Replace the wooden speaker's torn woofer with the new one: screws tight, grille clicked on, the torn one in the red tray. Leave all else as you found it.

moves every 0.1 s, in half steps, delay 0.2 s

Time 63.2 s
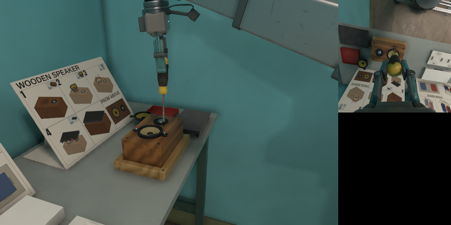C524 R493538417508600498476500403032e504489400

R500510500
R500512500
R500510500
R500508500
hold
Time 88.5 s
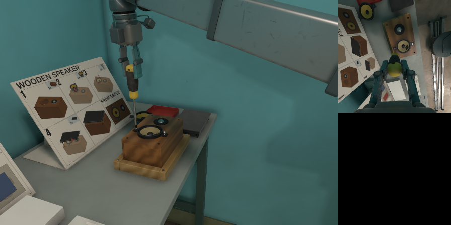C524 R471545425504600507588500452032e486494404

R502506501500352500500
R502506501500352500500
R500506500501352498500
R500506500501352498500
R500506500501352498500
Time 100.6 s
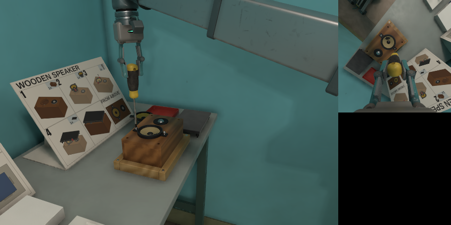C524 R471545425504600493413500451032e485493412

hold
hold
R500500500500502500500
R500494500500512500500
R500492500500554500500
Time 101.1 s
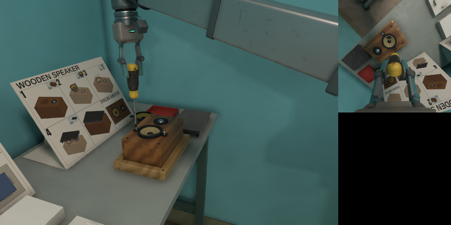C524 R471545426504600493417500445032e485493412

R501492498500598500500
R502496499500630500500
R501500498500642500500
R500500500500644500500
R500500500500644500500
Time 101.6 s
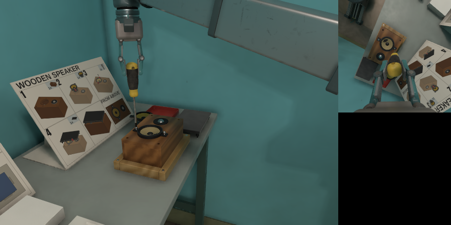C524 R471544425501600492400500491032e487492412

R500500500500644500500
R500500500500644500500
R501498498500644500500
R501498498500644500500
R500498500500644500500
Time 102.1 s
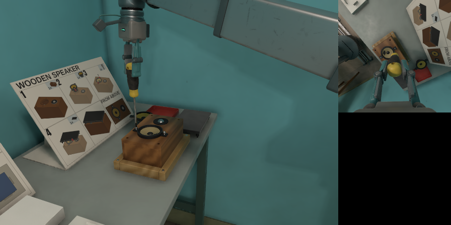C524 R471544425493600496447500585032e491493410

R500500500500644500500
R500500500500644500500
R498500499500644500500
R498500499500644500500
R498500499500646500500
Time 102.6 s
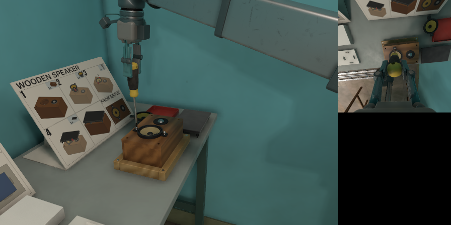C524 R471544425493600504552500585032e491493406

R500500500500646500500
R500498500500644500500
R500500500500644500500
R500500500500644500500
R499506502500644500500
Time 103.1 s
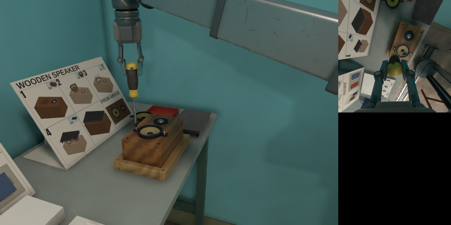C524 R471544425501600508600500490032e487493404

R499512502500628500500
R500512500500546500500
R500512500500452500500
R500512500500384500500
R500512500500360500500
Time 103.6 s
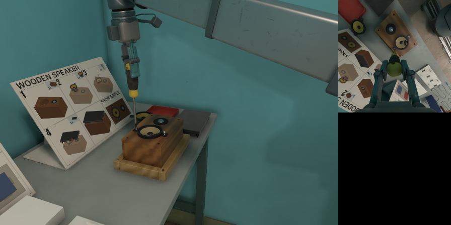C524 R470544425507600504551500414032e484493406

R500512500500354500500
R500512500500352500500
R499512502500352500500
R499512502500352500500
R499512502500352500500
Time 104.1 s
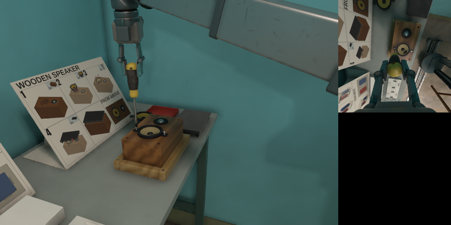C524 R471544425501600508600500494032e487493404

R500512500500352500500
R498512499500352500500
R498512499500352500500
R498512499498352499500
R500512500498352499500
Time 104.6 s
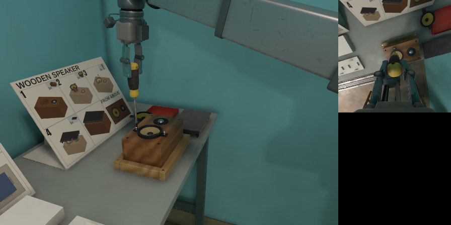C524 R471544425493600505549499587032e492493406

R500512500498352499500
R500512500498352499500
R500512500498352499500
R500512500498352499500
R500512500498352499500
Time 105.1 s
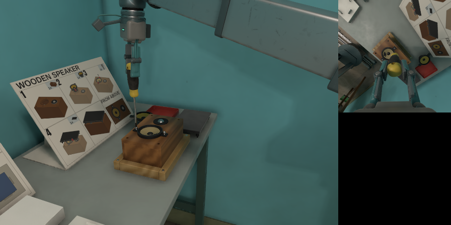C524 R471544425493600496443499582032e491493410

R500512500499352498500
R498512499499352498500
R500512500499360498500
R500512500499400498500
hold
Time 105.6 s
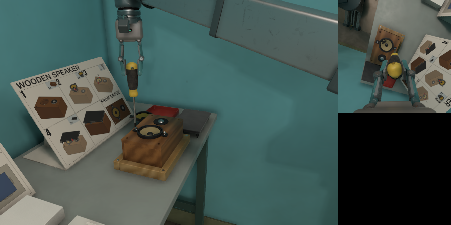C524 R471544425500600493401499485032e487493412

hold
hold
hold
R502504501499502498500
R502496501499506498500
R502488501
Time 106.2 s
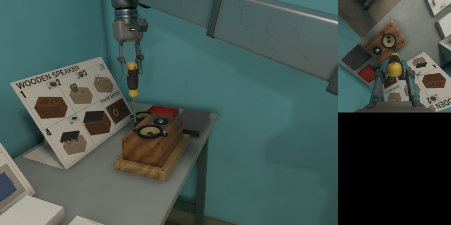C524 R470544425504600493417499445032e485493412

R500476500500510500500
R500472500502548501500
R500472500502592501500
R500482500500622500500
R502490499499632502500
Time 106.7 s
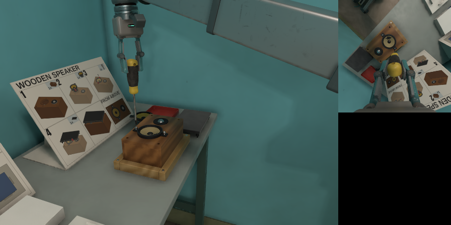C524 R471541426504600493413500450032e485490412

R502498501500634500500
R502500499500636500500
R500500500500636500500
R501500498500636500500
R501500498500636500500
